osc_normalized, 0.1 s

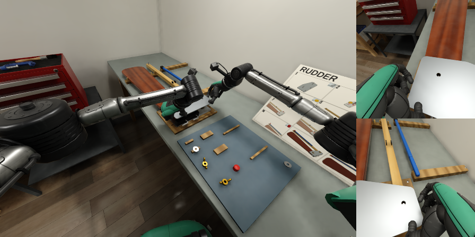R 627 -296 66, -5 37 -93, 95 -26 -16, 28, tips 16 17 107, 16 76 107, 6 43 75, -10 40 66, -22 39 60. L 546 -101 65, 23 -30 -93, -47 -87 16, 27, tips 15 -18 107, 17 -76 107, 6 -43 74, -10 -40 66, -22 -39 60. Base. Head -12 36. Camera 142 -19 435, 70 -17 -69, -21 -98 3

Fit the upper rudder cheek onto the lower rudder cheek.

[-0.005, -0.001, -0.002, -0.003, 0.006, 0.006, 0.45, 0.000, 0.000, 0.000, 0.000, 0.000, 0.000, 0.000, 0.000, 0.000, 0.000, 0.000, 0.000, 0.000, 0.000, 0.000, 0.000, 0.000, 0.000, 0.000, 0.000, 0.000, 0.43, 0.000, 0.000, 0.000, 0.000, 0.000, 0.000, 0.000, 0.000, 0.000, 0.000, 0.000, 0.000, 0.000, 0.000, 0.000, 0.000, 0.000, 0.000, 0.000, 0.000]
